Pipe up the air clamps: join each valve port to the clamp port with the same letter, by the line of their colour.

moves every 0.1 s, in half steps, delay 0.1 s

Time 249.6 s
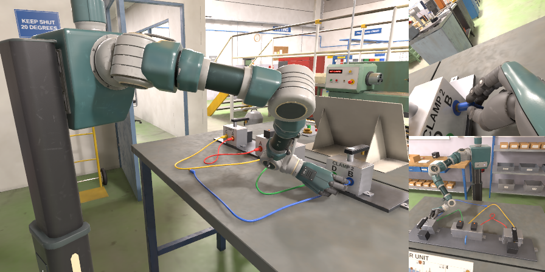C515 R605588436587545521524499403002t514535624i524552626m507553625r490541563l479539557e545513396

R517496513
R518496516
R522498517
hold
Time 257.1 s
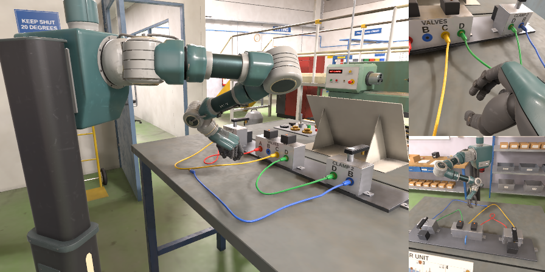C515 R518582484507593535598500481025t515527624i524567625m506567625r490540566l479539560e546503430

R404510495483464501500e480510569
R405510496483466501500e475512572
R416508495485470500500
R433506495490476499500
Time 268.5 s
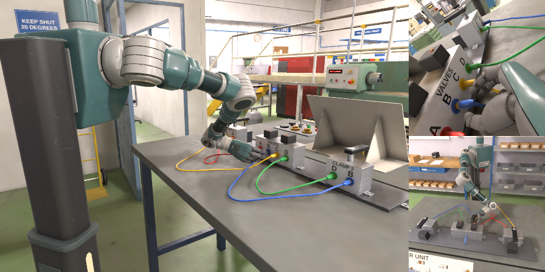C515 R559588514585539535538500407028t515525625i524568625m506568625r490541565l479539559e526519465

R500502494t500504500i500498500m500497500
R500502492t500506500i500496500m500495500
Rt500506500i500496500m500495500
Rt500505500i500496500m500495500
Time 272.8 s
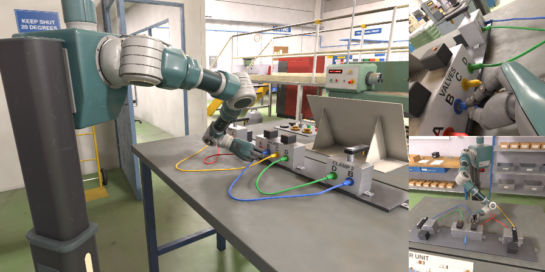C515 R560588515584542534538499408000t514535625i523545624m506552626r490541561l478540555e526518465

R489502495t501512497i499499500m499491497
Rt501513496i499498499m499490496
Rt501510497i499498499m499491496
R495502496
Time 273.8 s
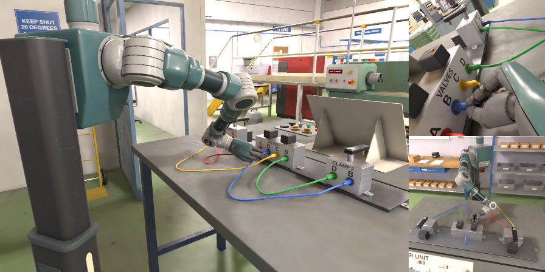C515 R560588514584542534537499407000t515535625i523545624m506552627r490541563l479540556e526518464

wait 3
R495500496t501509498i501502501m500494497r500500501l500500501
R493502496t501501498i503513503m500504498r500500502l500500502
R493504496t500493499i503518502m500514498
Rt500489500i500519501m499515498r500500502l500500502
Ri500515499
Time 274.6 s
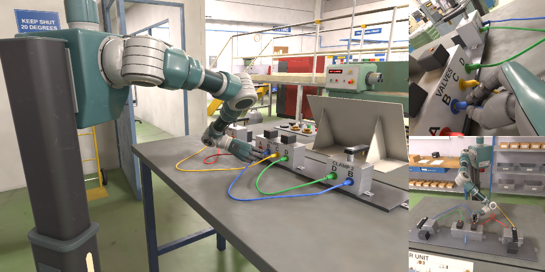C515 R559588514584542534538499407006t515535624i525554627m507557626r490541564l479540558e526519464

Rt500495500i499508499m500505500r500499501l500499502
Rm500503500
R497498497500500500500
Rm500503500l499500501
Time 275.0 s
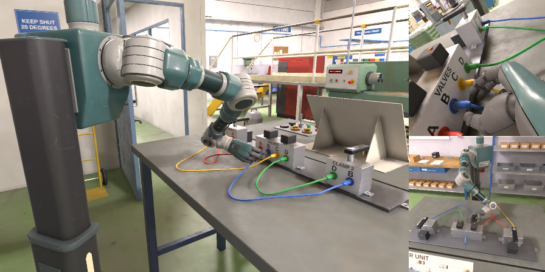C515 R559589514584542534538499407027t515525624i524568625m506567625r490540566l479539560e526519464

Rm500503501
Rm500503501
R493498494m500503501
R482478489498500506500
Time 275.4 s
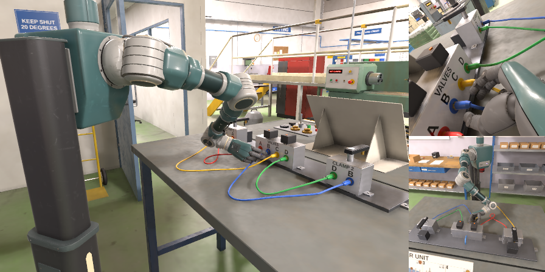C515 R559589514584542534538499407028t515525624i524568625m506568625r490540566l478539560e526519464

R468450481494500515500
R459430497492498521500m500501500e523440494
R456430529492496521500m500499500l500500499e501438519
R458454567494494513500m500498500
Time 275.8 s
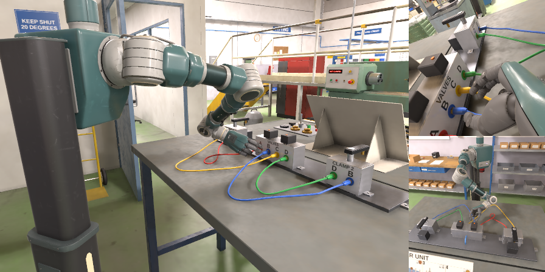C515 R551578514577554533539500408029t515525624i524568625m506570626r490540566l478539560e530508463

R459488592496494505500
R466510592499494502500
R471512579502494501500
R482508549
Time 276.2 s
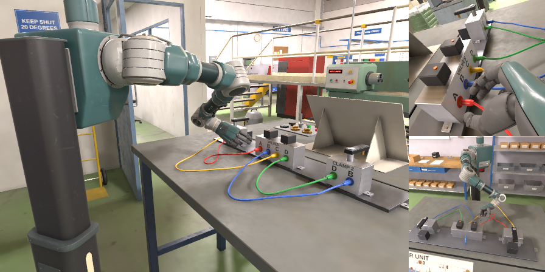C515 R545577531575557535542500409028t515525624i524568625m506568626r490540566l478539560e522509473

R490502520
hold
hold
hold
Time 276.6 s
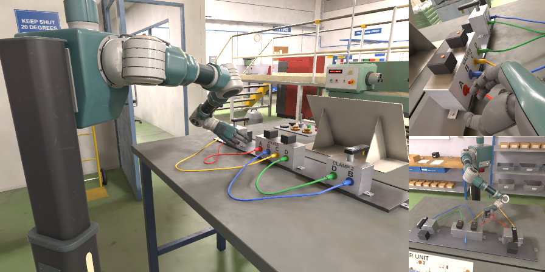C515 R544578535574557536543500410028t515525624i524568625m506568626r490540566l478539560e517511477

B503504500
B510513500
B520526500
B528537501
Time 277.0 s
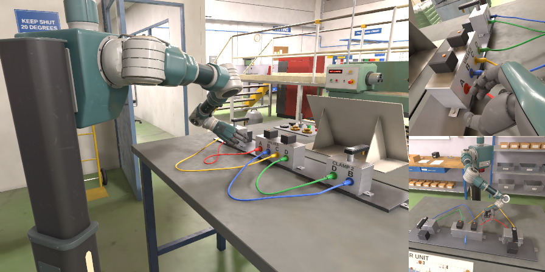C515 R541578539574557536543501410028t515525624i524568625m506568626r490540566l478539560e513511482

B534545501
R496500501 B536548501
B535546501
B529538501
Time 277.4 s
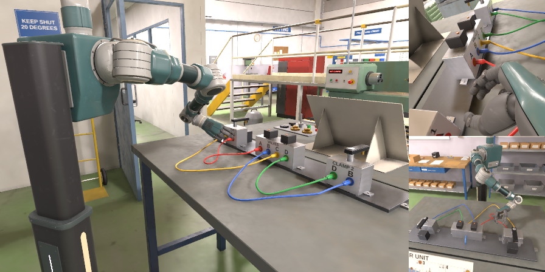C515 R529578559574557536544500410028t515525624i524568625m506568626r490540566l478539560e504511498

B521528500
B511515500
hold
hold
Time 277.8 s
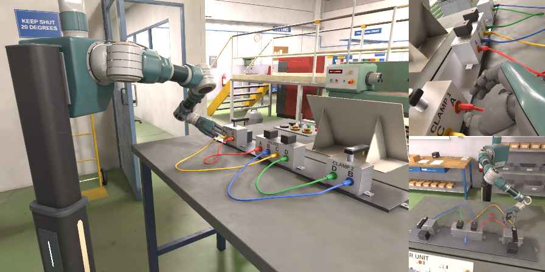C515 R522578570574556536544500410028t515525624i524568625m506568626r490540566l478539560e496510511

hold
hold
hold
hold
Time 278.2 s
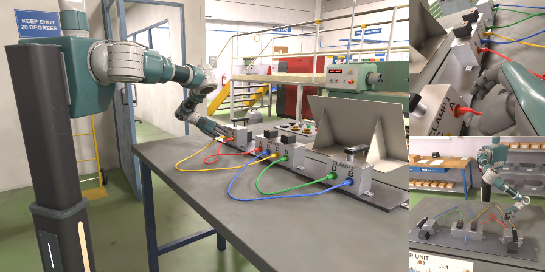C515 R523578569574557536544501410028t515525624i524568625m506568626r490540566l478539560e497511510

hold
hold
hold
hold
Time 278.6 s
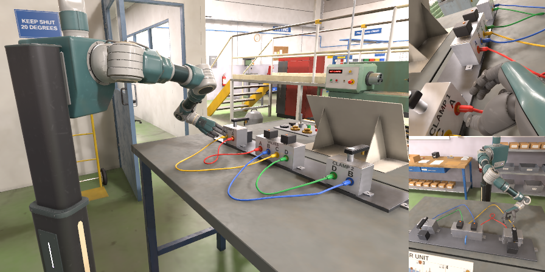C515 R523578569574557536544500410028t515525624i524568625m506568626r490540566l478539560e496511511

R502512499504502493500
R509526496506504485500
R514536496508504479500
R515536498508504479500t500503500i500497500m500497500l501500500
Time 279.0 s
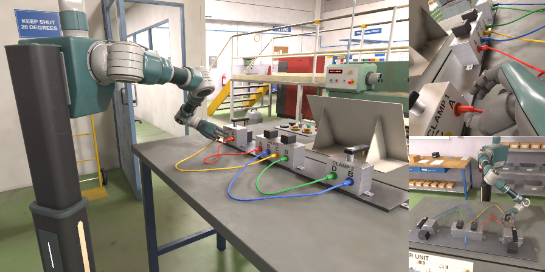C515 R525582569578550536542500409028t515525624i524568625m506568626r490540566l478539560e494513511

R513536499507504483500t500504499i500498499m500498499
R508532500506502487500t501514496i499493498m500493497r500501498l501501498
R504518499504500493500t500501500i500500501m500499500r500501500l500501500
Rt501509498i499496500m500495499r500500499l500500499
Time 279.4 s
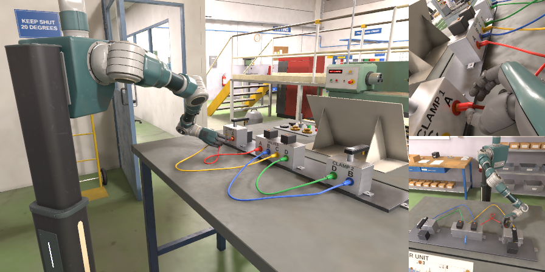C515 R528588570584539537540499409015t516534622i523563624m506563624r490540565l479539559e488522513

Rt500508498i500496499m500495499r500500498l500500498
Rt501511497i499493498m500494498r500500497
Rt500504500i500498500m500498500r500500497l500500497
Rt500501500i500501501m500501501r500501498l500500498
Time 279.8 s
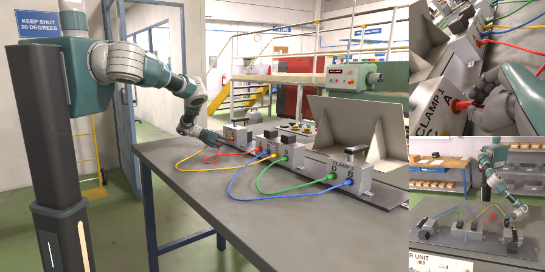C515 R528588570584539538541500409007t516537622i523558624m506558623r490540562l479540556e487522513

Ri501501501m500501501l500500499
Rt500502499i500499500m500499500r500500501
Rt500503500i500499500m500499500l501500501
hold
hold
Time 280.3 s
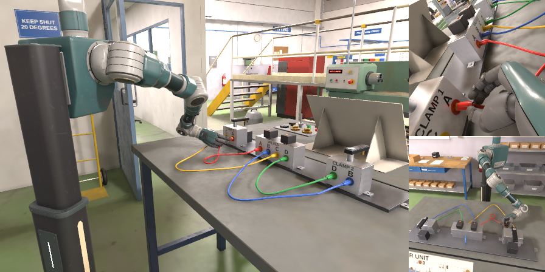C515 R528588570584539538541500409008t516535623i523559625m506558624r490541563l479539556e488522513

R499500498t500504499i500499500m500499500
hold
Rt500504499i500499500m500499500
Rt500504499i500499500m500499500
hold
Rm500499500
Rt500505499i500499500
hold
Rm500499500
Ri500499500
Rt500505499
Rm500499500
hold
Rt500506499i500499500
Rm500499500
Rm500498500
Rt500506498i500498499
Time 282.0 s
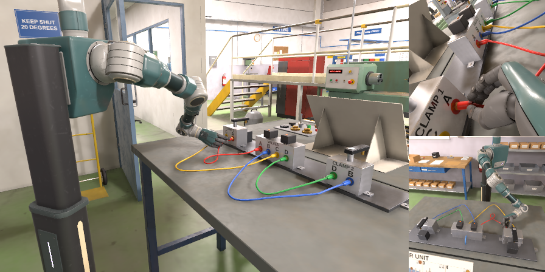C515 R527588570584539538541500409004t515537624i523556625m506555624r490541563l479540556e488522513

hold
R504500499t500507498m500498499
R508498502
R509498505
R513498506
R517498507
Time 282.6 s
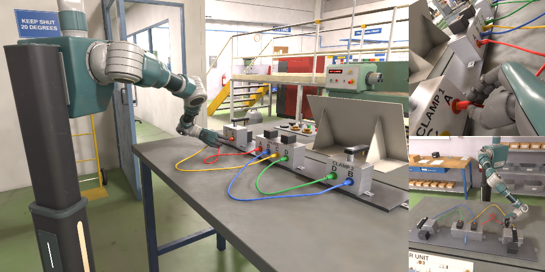C515 R528588570584540538541500409003t515537624i523555624m506555624r490541563l479540556e487522513

R519498505
R523498507
R523498507
hold
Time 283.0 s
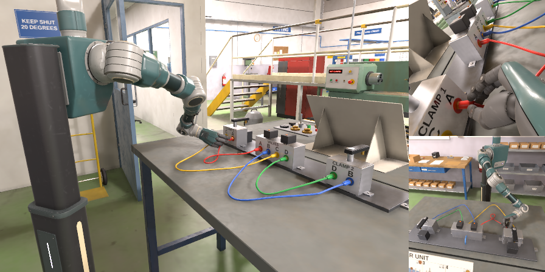C515 R528588571584540538541500409002t515538624i523555624m506555624r490541563l479540556e486523514

hold
R512498501
R503498497
R495500495
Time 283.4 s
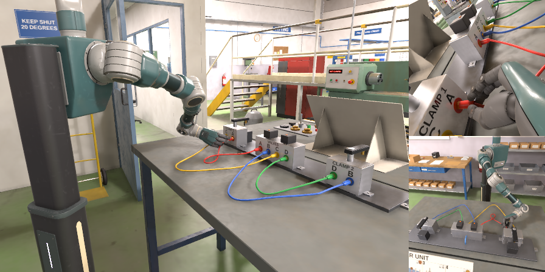C515 R528588571584540538541500409003t514538624i523556624m506555624r490541563l479540556e486523514

R492500491
R492500491
hold
hold
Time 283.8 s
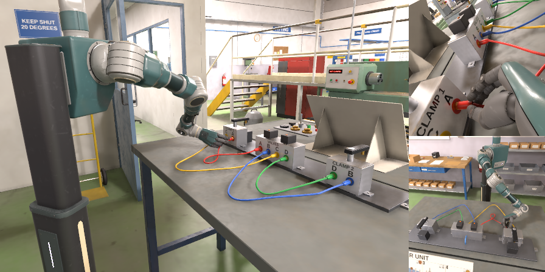C515 R528588570584539538541500409003t515537624i523555624m507555624r490541563l479540556e487522513

hold
Rt500505499i500501501m500499500r500500501l500500501
Rt500496500i500508501m500507501r500500502l500500502
Rt500486500i501516501m500516501
R495498496t500483500i500517500m500518500r500500502l500500502
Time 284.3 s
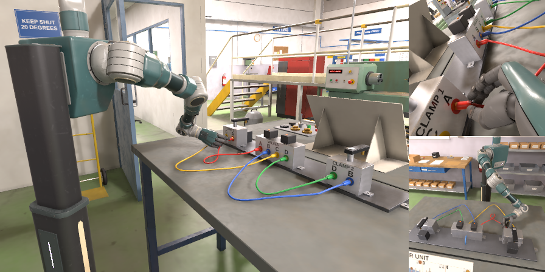C515 R527588570584539537541500409009t515535624i523560625m507559625r490541564l479539558e487522513

Rr500500502
Ri500505500
hold
Rr499499501
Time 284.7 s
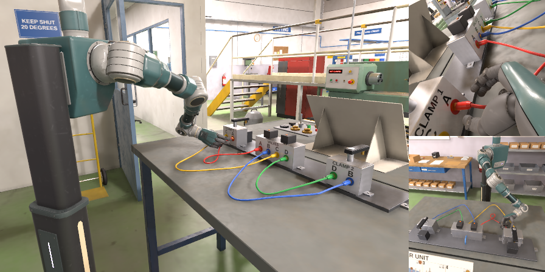C515 R527588569584539537541500409040t515520624i524574625m507575625r490541566l479539559e487522513

hold
R493498496
R484488491498500506500
R473468486494500515500
R469452483490500522500r500501500
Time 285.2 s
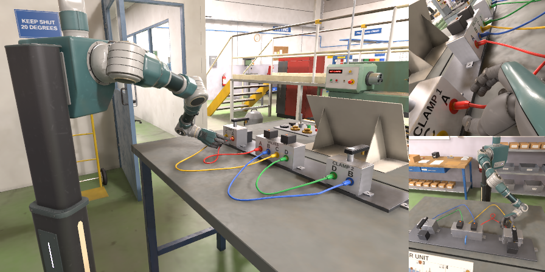C515 R526588569583541537541500409040t515519624i524574625m507575625r489540567l479539559e488521513

R473448484485500529500r501501499
R475448485484500533500
R473444486484500533500
R464438481484498533500e529434485
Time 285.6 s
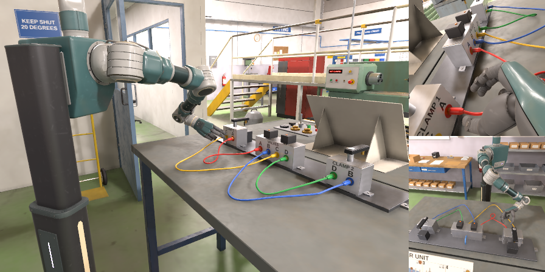C515 R519578565572562532541500409040t515519624i524574625m507575625r490540566l479539559e499508509

R455432475484498533500e521418491
R448428471484500533500
R445428468484502533500
R449434469485500531500
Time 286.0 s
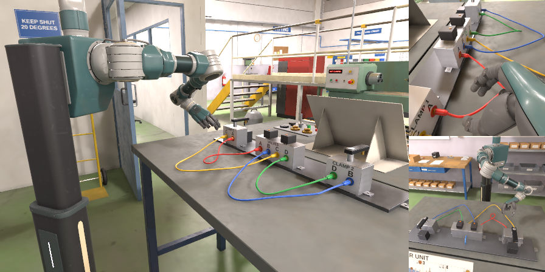C515 R511567561557578526541500409040t515519624i524574625m507575625r490540566l479539559e503496507

R456444473487500525500e492410498
R468462482491500516500e484416506
R483476493496502507500e489454503
hold
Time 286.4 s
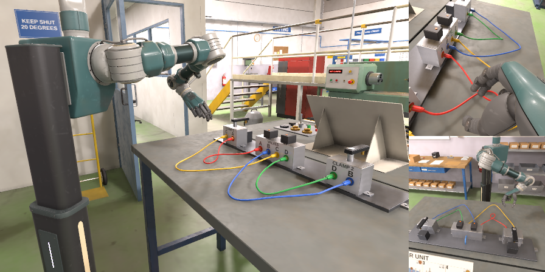C515 R501555555541589518541500409040t515519624i524574625m507575625r490540566l479539559e503481505

hold
hold
hold
hold
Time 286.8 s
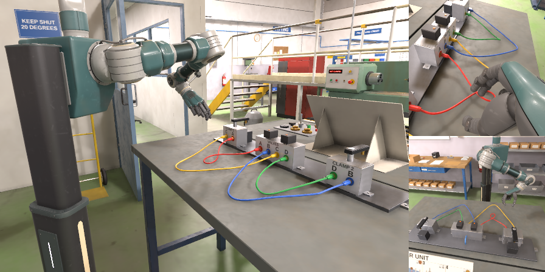C515 R501555555540590517541500409040t515519624i524574625m507575625r490540566l479539559e503481505

R494500498
hold
hold
hold
